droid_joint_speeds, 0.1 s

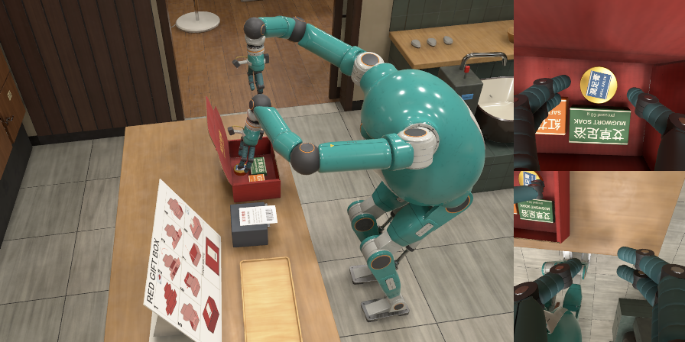R joints 120 76 -56 98 108 -110 137, 501 -239 226, 0 4 -100, 14 -99 -4, 39, tips 0 -29 145, 12 28 147, -12 27 147. L joints 119 30 -72 82 -107 88 -14, 587 -58 59, 31 -1 -95, -2 -100 1, 69, tips 0 40 146, 12 -39 147, -12 -52 147. Torso joints 342. Base. Camera 680 1356 1218, -8 -75 -65, -99 13 -4

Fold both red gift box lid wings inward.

[0.10, -0.03, -0.29, -0.37, 0.03, 0.32, -1.05, 0.69, 0.000, 0.000, 0.000, 0.000, 0.000, 0.000, 0.000, 0.000, 0.000, 0.22, 0.37, 0.27, 0.34, 0.35, 0.25, -0.26, 0.48, 0.000, -0.012, 0.000, 0.000, 0.014, 0.000, 0.000, 0.022, 0.000, -0.007, 0.000, 0.000, 0.00]
